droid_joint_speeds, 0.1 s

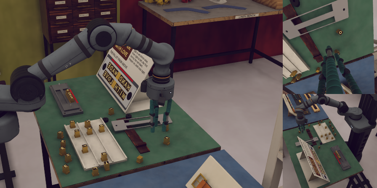R joints 26 -19 51 70 -19 70 -136, 655 -125 56, -2 0 -100, 94 34 -2, 36. Torso joints 743. Base. Camera 80 -1230 853, 37 81 -47, 91 -40 2

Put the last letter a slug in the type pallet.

[-0.06, 0.23, 0.40, -0.65, -0.15, 0.35, -0.65, 0.72, 0.000, 0.000, 0.000, 0.00]
